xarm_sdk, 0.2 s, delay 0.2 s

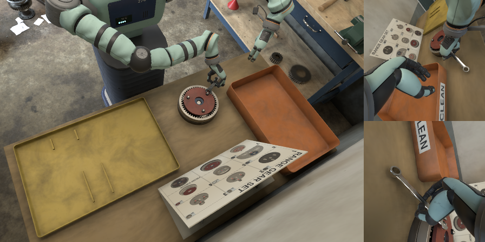R 428 234 31, 15 -30 -94, 85 53 -3, 3, tips 15 27 90, 15 48 91, 5 37 55. L 430 387 167, 1 0 -100, -64 77 0, 20, tips 12 -23 104, 20 -55 106, 6 -56 105. Base. Camera 828 -257 890, -32 29 -90, 47 88 12
right.set_servo_cartesian([428.0, 234.3, 30.7, -178.0, 19.8, 122.8])
right.set_gripper_position(27)
right.move_thumb(15.1, 27.4, 89.8)
right.move_index(15.3, 48.5, 91.4)
right.move_middle(5.5, 36.6, 55.1)
left.set_servo_cartesian([430.4, 387.3, 167.2, -179.9, 0.4, -140.1])
left.set_gripper_position(214)
left.move_thumb(12.5, -22.8, 104.3)
left.move_index(20.1, -55.5, 105.6)
left.move_middle(5.7, -55.9, 105.1)
base.move(0.0, 0.0, 0.0)

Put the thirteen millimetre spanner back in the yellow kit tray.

right.set_servo_cartesian([427.3, 236.4, 74.6, -179.0, 11.2, 122.5])
right.set_gripper_position(0)
right.move_thumb(15.7, 33.7, 86.5)
right.move_index(16.6, 42.3, 87.9)
right.move_middle(5.5, 37.7, 53.3)
left.set_servo_cartesian([430.4, 387.4, 167.3, -179.9, 0.5, -140.1])
left.move_thumb(12.7, -23.6, 104.4)
left.move_index(19.9, -55.7, 105.6)
left.move_middle(5.7, -55.9, 105.0)
